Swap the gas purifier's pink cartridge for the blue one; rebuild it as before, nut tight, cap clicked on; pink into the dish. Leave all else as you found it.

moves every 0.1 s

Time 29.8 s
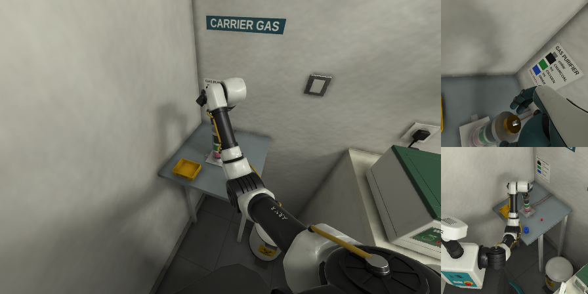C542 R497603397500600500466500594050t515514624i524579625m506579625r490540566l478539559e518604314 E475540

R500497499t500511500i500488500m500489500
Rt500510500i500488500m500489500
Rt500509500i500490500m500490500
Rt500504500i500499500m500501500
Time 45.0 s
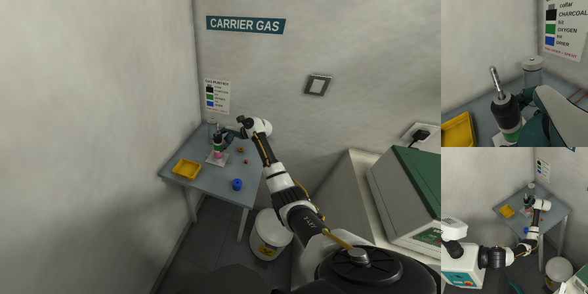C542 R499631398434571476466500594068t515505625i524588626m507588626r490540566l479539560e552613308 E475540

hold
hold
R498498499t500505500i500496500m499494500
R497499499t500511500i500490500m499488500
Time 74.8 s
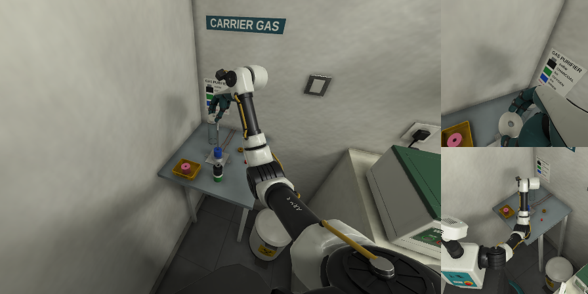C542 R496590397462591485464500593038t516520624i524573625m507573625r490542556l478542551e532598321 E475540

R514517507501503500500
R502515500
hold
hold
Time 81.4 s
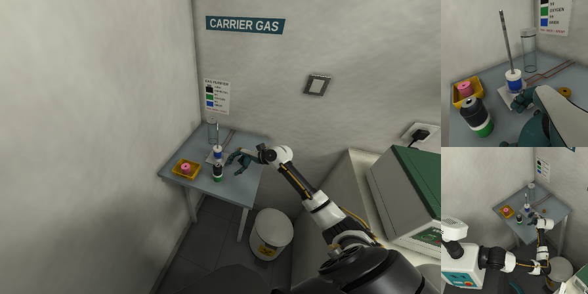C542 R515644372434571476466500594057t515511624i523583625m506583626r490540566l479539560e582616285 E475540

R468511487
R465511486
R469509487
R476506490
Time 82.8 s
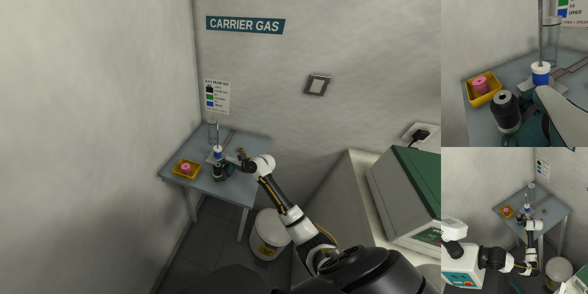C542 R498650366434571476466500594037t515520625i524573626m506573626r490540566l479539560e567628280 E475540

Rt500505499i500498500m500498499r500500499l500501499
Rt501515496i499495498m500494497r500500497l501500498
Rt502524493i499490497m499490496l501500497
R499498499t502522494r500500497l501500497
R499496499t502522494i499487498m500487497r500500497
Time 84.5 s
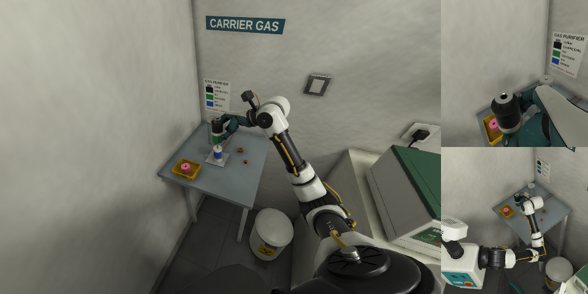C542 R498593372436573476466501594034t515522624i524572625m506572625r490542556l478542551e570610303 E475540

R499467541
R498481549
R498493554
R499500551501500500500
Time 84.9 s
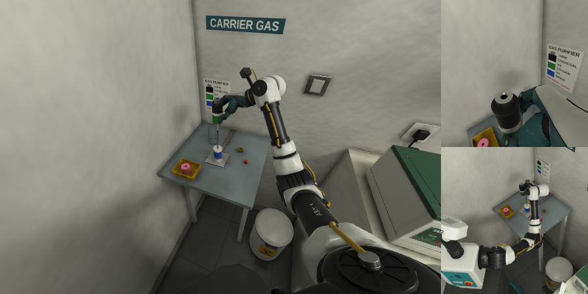C542 R498586389436572475465501594034t515522624i524572625m506572625r490542556l478542551e554602316 E475540

R499511534
R500518514
R500515502
hold
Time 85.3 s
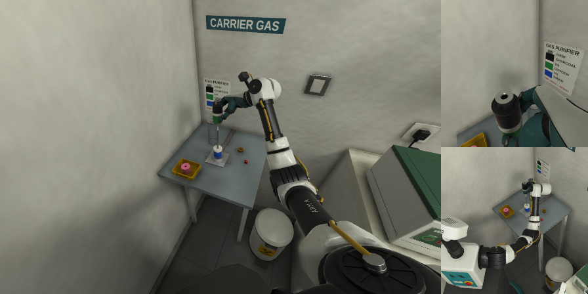C542 R498592398435572476465500594034t515522624i524572625m506572625r490542556l478542551e549599319 E475540

hold
hold
R499503498501500499500
R500506497502501499500
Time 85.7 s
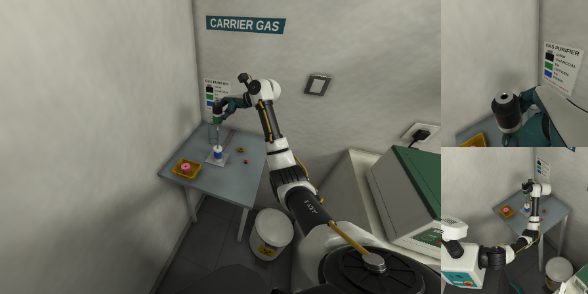C542 R498593398436573477465500594034t515522624i524572625m506572625r490542556l478542551e549600319 E475540

R500507497
R500505498501500500500
R500505499
R499505499
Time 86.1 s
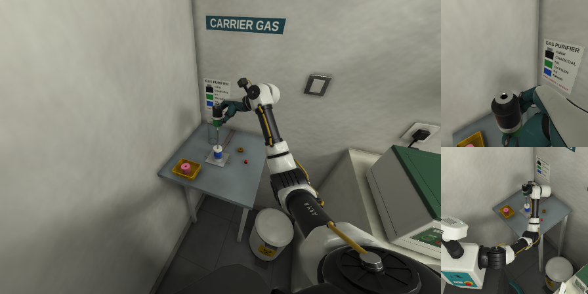C542 R498596398436574478466499594034t515522624i524572625m506572625r490542556l478542551e550602317 E475540

hold
R499499498
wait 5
R500497498
hold
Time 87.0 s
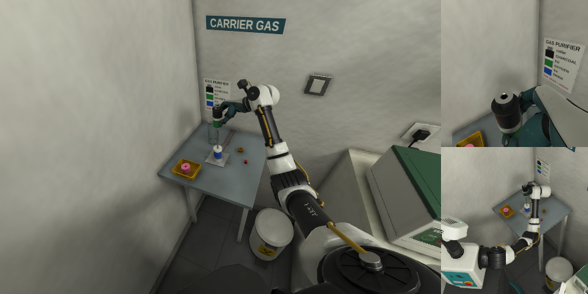C542 R498597398436574478466499594034t515522624i524572625m506572625r490542556l478542551e550603317 E475540

hold
hold
R499508498
R499517499
R499521499
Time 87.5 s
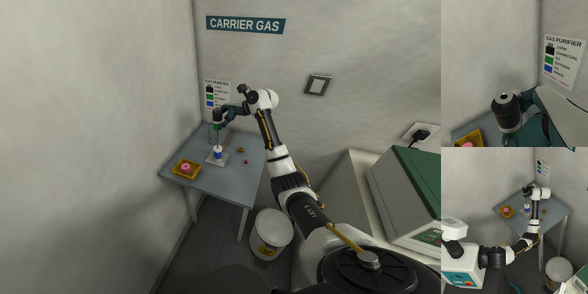C542 R498602398436574478466499594034t515522624i524572625m506572625r490542556l478542551e551604316 E475540

R500516499
R500515498
R500516498
R499518498
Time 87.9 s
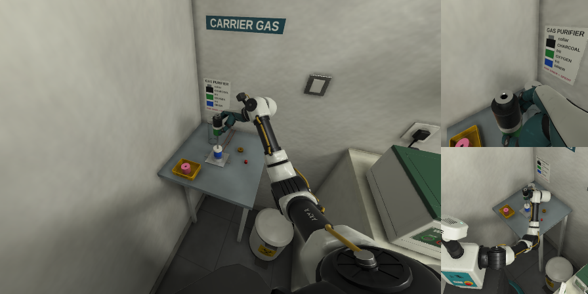C542 R498609398436574478466499594034t515522624i524572625m506572625r490542556l478542551e551607313 E475540

R499518498
R499516498
R500513499
R500517498
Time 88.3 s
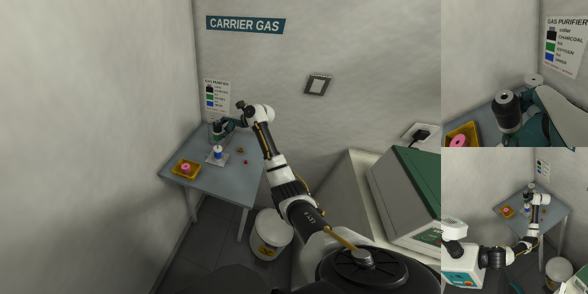C542 R498616398436574478466499594034t515522624i524572625m506572625r490542556l478542551e551609311 E475540

R500523498
R499529498
R499531499
R499525498
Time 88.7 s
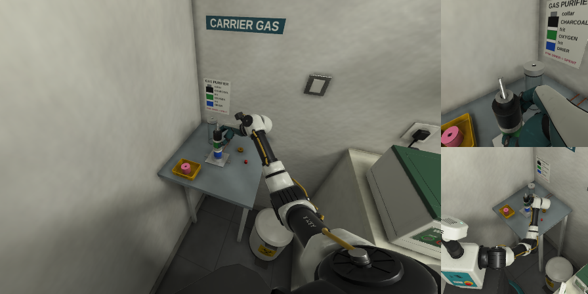C542 R498628398436573477466499594034t515522624i524572625m506572625r490542556l478542551e551612309 E475540

R500515499
R500505499
hold
hold
Rt501512498i499493499m500494499
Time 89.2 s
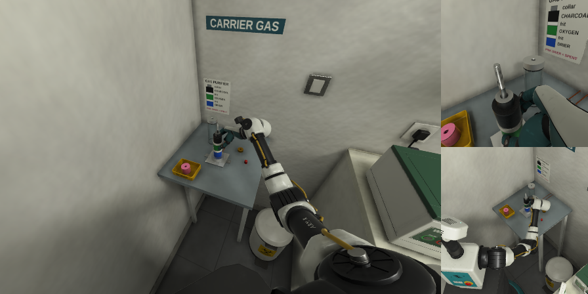C542 R498631398436574478466499594035t515522624i524572625m506572625r490542556l478542551e550613308 E475540

R499498498t499500500i500499500m500499500
Rt500498500i500502500m500502500
Rt500497500i500504500m500504500
Rt500490500i500510500m500510500r500499502l500499501
Rt500484500i500515500m500515500r500497503l501497503
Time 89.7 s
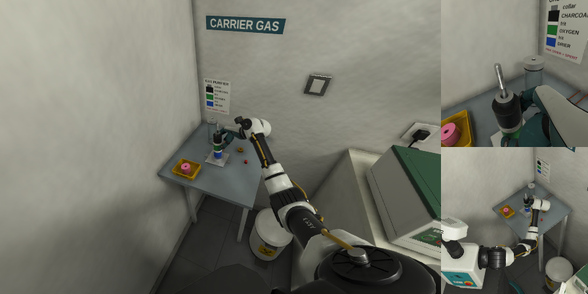C542 R498631398436574478466499594045t515517625i524577626m506577626r490542556l478542551e550613308 E475540

Rt500488500r500499506l500499504
R502497500i500506500m500506500r500499504l500499503
R512494504t500499500r500500503l501499505
R524491508500501500500r500500502
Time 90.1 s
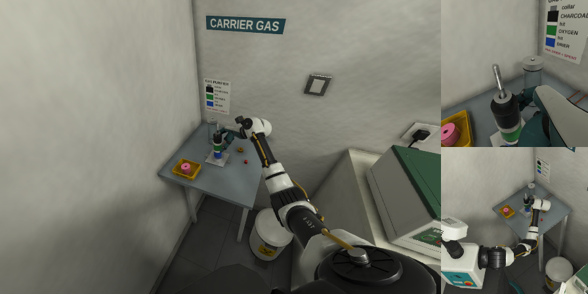C542 R500631399436574478466499594069t515505625i524589626m506589626r490540562l478539556e552613309 E475540

R533490513500504503500r500500502l501500504
R535492516500507507500r500500502l500500502
R529494516500510511500r500500502
R521497515500513513500r500500502
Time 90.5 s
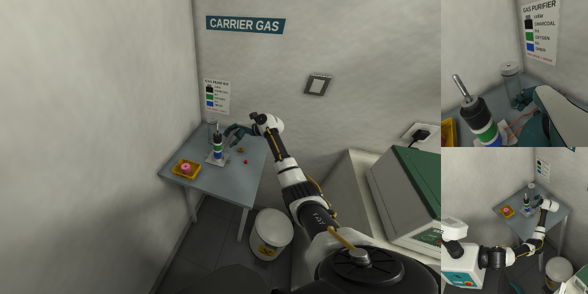C542 R511628404430569482472497596068t515505625i524589626m506589626r490540564l479539559e560608310 E475540

R515500513500514513500
R513500513500514513500
R510500513500513513500
R506500513500513514500
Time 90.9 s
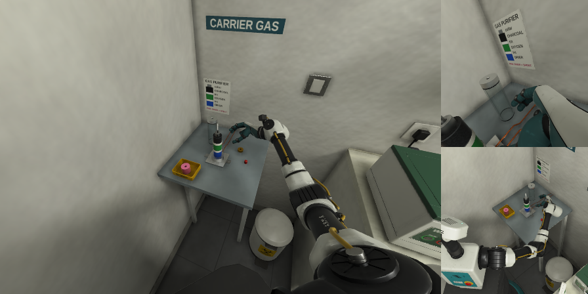C542 R518628412416554498493494600068t515505625i524589626m506589626r490540566l479539560e564609308 E475540

R500500513500514514500
R496500513500514513500
R491500512500513513500
R488500512500513513500
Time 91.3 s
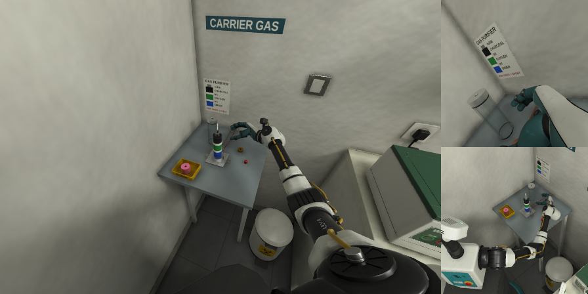C542 R517628418408537514513495599068t515505625i524589626m506589626r490540566l479539560e562612306 E475540

R485500512500513513500
R485500512500513512500
R487499510500511510500
R490498507500508508500
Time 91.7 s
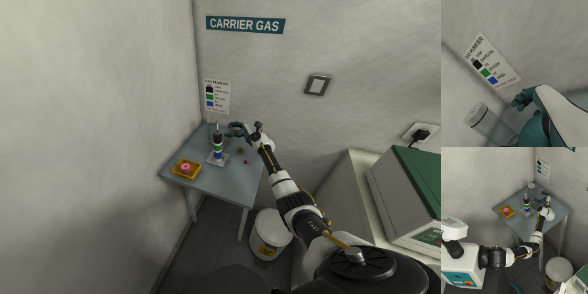C542 R511628424407521530530499595068t515505625i524589626m506589626r490540566l479539560e554615305 E475540

R494498503500505504500
hold
hold
R500498498500500500500
hold
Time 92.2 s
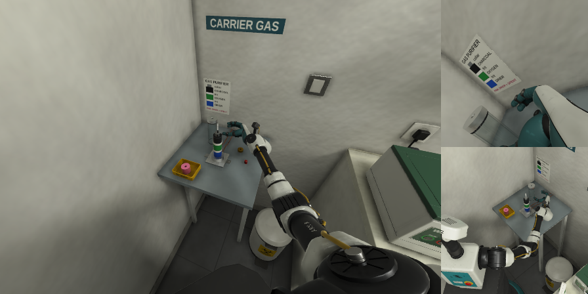C542 R510628426408518534534500594068t515505625i524589626m506589626r490540566l479539560e552616305 E475540

hold
R488499503
R476501507
R465502511
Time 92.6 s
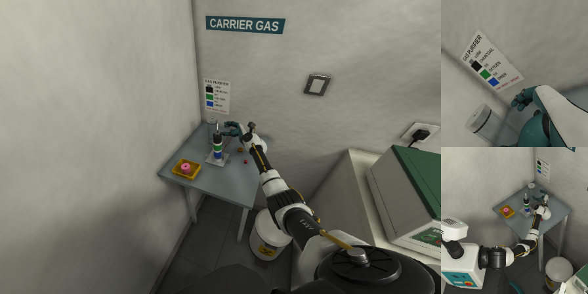C542 R504629428408518534534500594068t515505625i524589626m506589626r490540566l479539560e548615307 E475540

R463504512
R467503510
R475501507
R486499502
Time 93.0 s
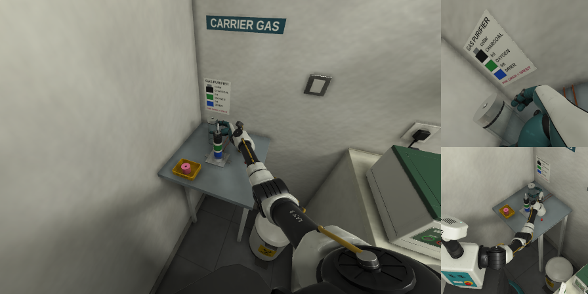C542 R493631432408517534534500594068t515505625i524589626m506589626r490540566l479539560e538609313 E475540

hold
hold
hold
hold
R498498499t500511500i500490500m500488500
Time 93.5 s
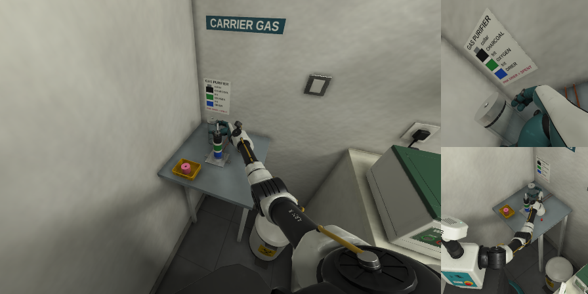C542 R492631432408518534534500594068t515505625i524589626m506589626r490540566l479539560e536609313 E475540

hold
Rt500510500i500490500m500488500
Rt500497500m500498500
Rt500498499i500499499m500498499
